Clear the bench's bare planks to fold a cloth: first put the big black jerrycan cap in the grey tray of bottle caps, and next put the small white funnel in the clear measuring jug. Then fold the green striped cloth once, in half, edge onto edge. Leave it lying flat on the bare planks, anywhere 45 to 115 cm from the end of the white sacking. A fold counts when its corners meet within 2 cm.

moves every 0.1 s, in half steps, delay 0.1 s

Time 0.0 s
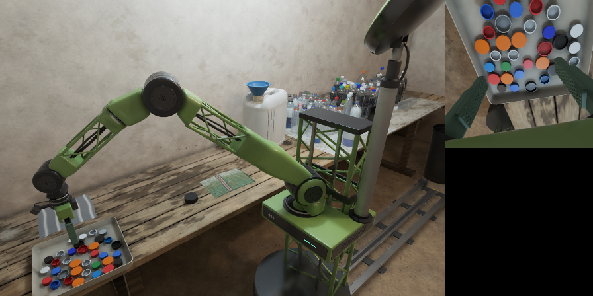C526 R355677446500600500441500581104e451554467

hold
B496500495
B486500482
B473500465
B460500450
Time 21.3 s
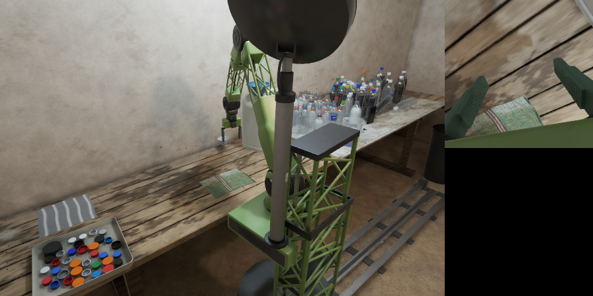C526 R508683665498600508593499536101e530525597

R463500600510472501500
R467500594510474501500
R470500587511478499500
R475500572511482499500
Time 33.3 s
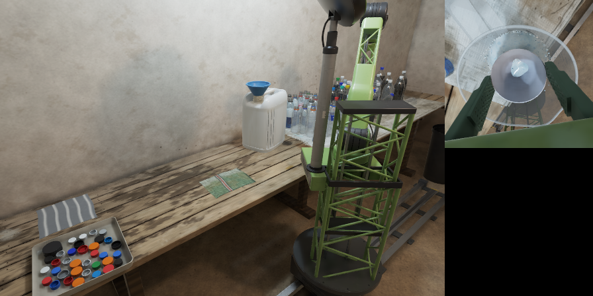C526 R720684695500600499598500482075e705510662

R500548500
R500534500
R500518500
hold
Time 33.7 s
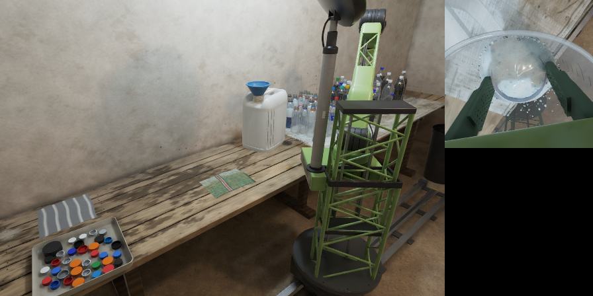C526 R720691695500600499598500482075e708515668

hold
hold
R500500500500500500510
R500500500500500500506
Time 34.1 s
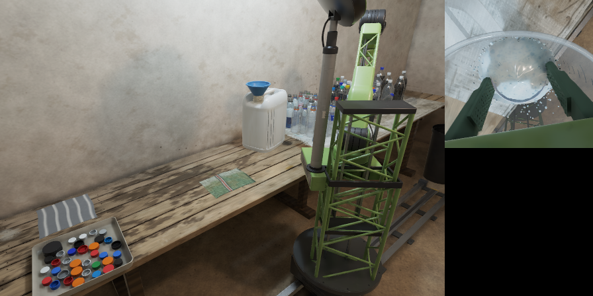C526 R720691695500600500598500482076e708515668

hold
hold
R500496500
R500468500
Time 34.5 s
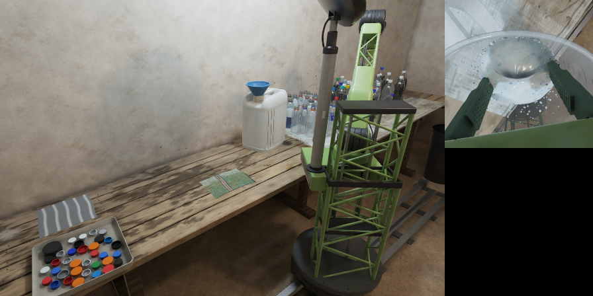C526 R720690695500600499598500482082e708515668

R500436500
R497410495501502498500
R496400492500506500500
R492392485500512500500
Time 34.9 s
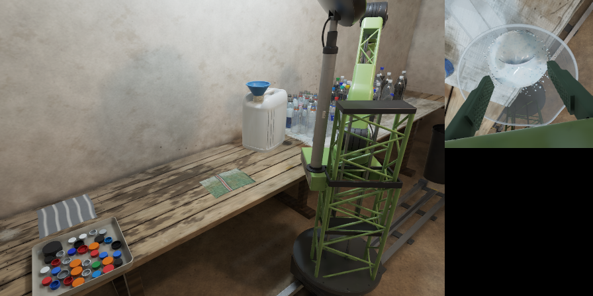C526 R720673694500600500598500480081e701503654

R489394475500518500500
R483398463500526500500
R479406455500532500500
R476418450500536500500
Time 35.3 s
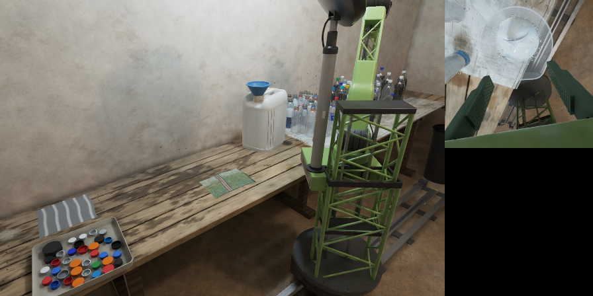C526 R716651686501600500593500462081e690489632

R475428448500538500500
R476436446499538502500
R476440446499538502500
R477442448498538499500
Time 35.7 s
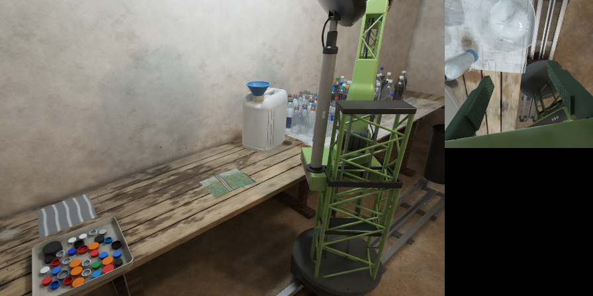C526 R711636675500600500578500438081e681480612

R475442448498538499500
R477450455500532500500
R485460463500526500500
R492478480
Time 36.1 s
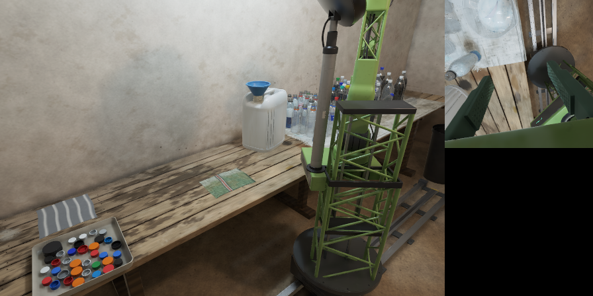C526 R706625665501600500561500421081e673476595

R496492494499504502500
R499500502
hold
hold
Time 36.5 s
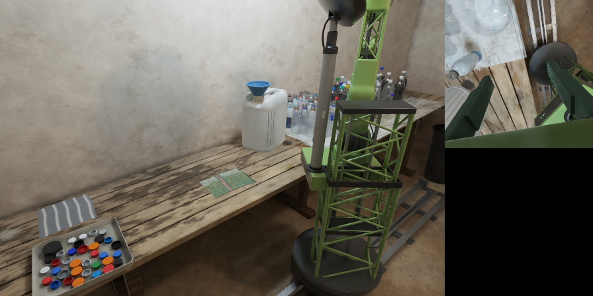C526 R706624664500600500559500419081e673475594

B500500503
B500499509
B501499515
B502498521
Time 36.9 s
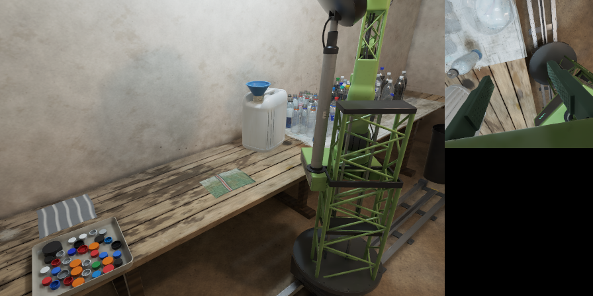C526 R703624666500600500561500421081e672475595

B502497527
B503497533
B503496539
B503495544
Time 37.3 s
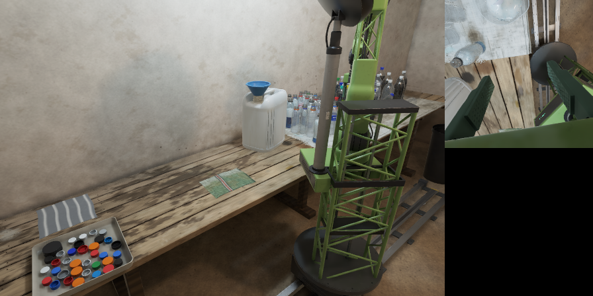C526 R693624671500600500568500427081e669475597

B505494549
B505493554
B504492559
B505491564
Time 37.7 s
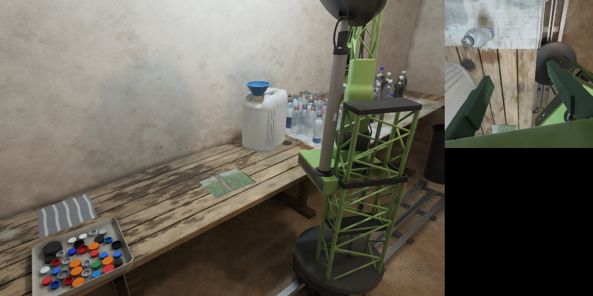C526 R674624677500600500581500441081e665475600

B505490568
B505488571
B505488574
B504487578
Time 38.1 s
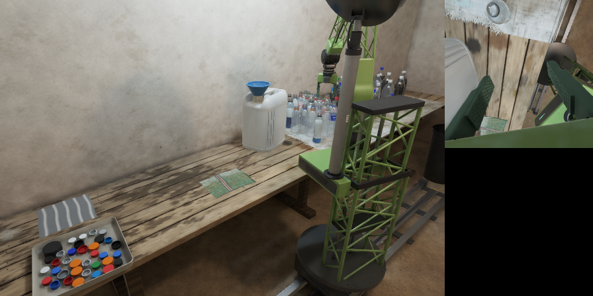C526 R655624680500600500590500457081e659475602

B503486580
B503485582
B502484584
B500483585
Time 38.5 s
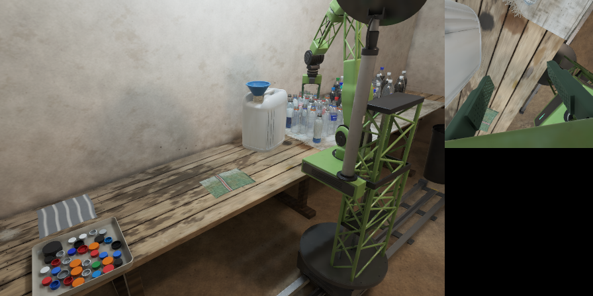C526 R630624677500600500598500481081e653476603

B500483586
B499483586
B497484586
B497484585
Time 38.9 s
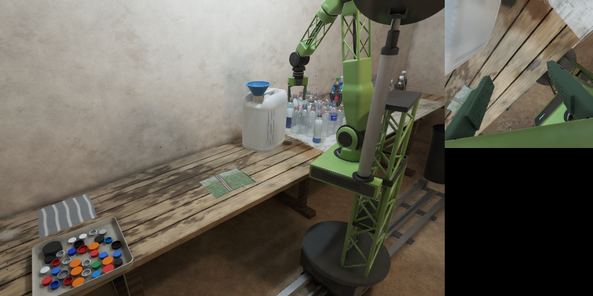C526 R607624667500600500600500506081e649476601

B496485584
B495485582
B494486581
B493487578
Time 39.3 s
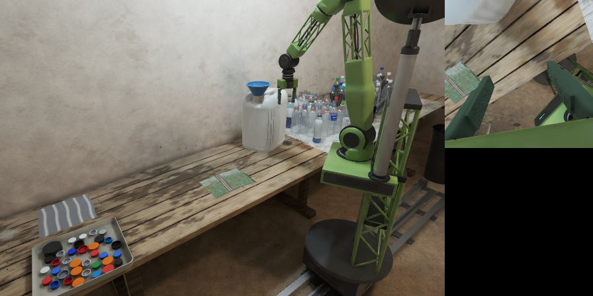C526 R590624650500600500595500531081e646475597

B494489575
B494490572
B493491569
B493492565
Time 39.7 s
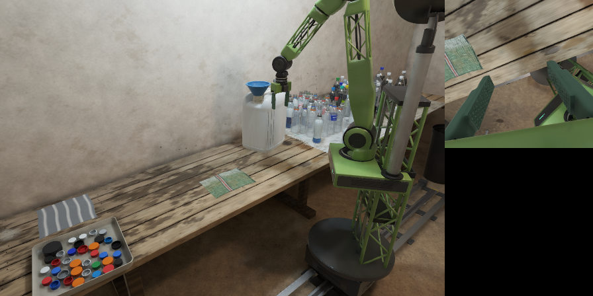C526 R577624628500600500585500553081e645475591

B494493561
B494494556
B494495551
B495496546
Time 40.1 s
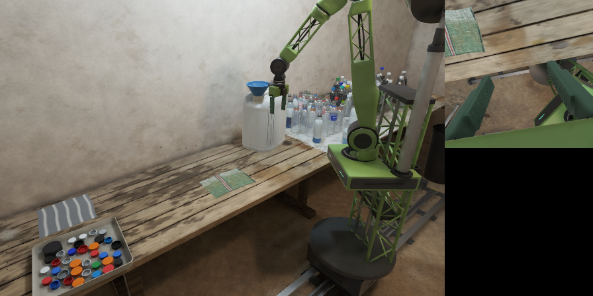C526 R573624612500600500575500566081e645475586

B496496540
B496497535
B497498529
B498499523
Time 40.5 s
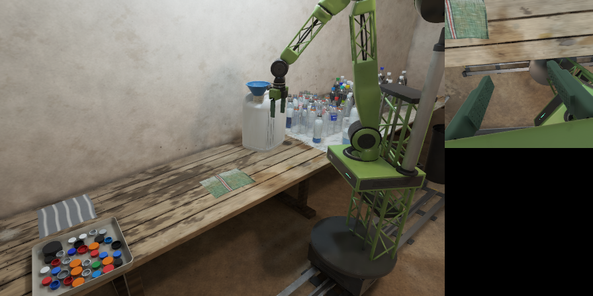C526 R571624602500600500569500573081e646475582

B498499517
B499499511
hold
hold
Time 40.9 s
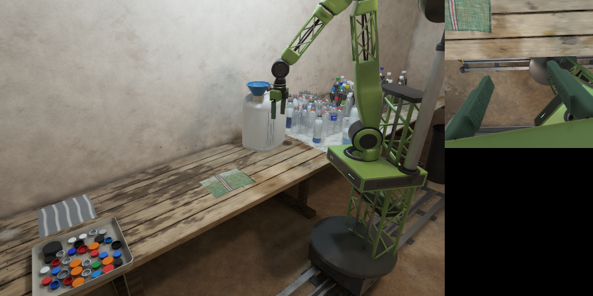C526 R570624598500600500566500575081e646475581

hold
R483524507500510500460
R464552514500520500460
R444574522500528500460
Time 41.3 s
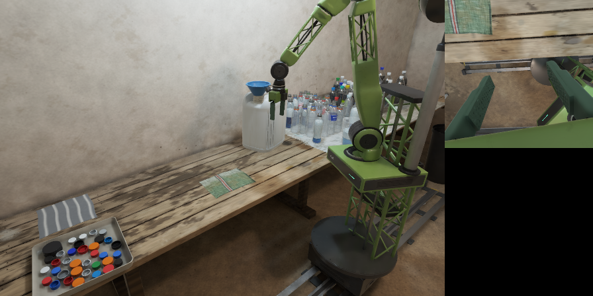C526 R567630599500600500571500570069e638477583

R442582523500532500460
R437588526500534500471
R435588525500536500500
R438586524500536500500
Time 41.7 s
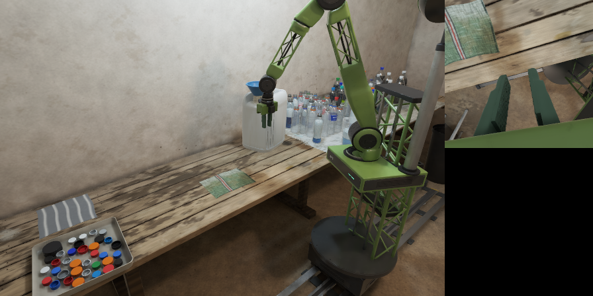C526 R552650605501600500588499547027e612486590

R438588524499534502500
R437590526501534503500
R437588526502536501500
R435586525500536500500
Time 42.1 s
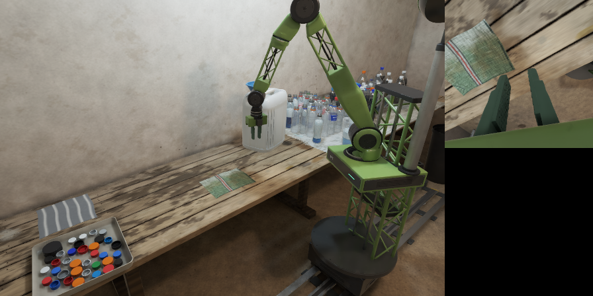C526 R540667610500600500597500525027e588500597

R437588526499534502500
R439586526501534503500
R437588526502534501500
R440590523500534500500
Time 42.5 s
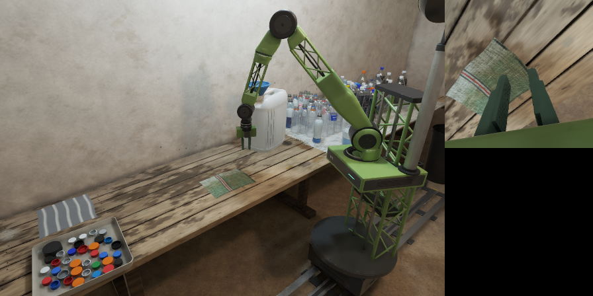C526 R524689616501600500600499496027e567516604

R444592522499530502500
R454590519499524502500
R464586514501518503500
R481572506502512501500
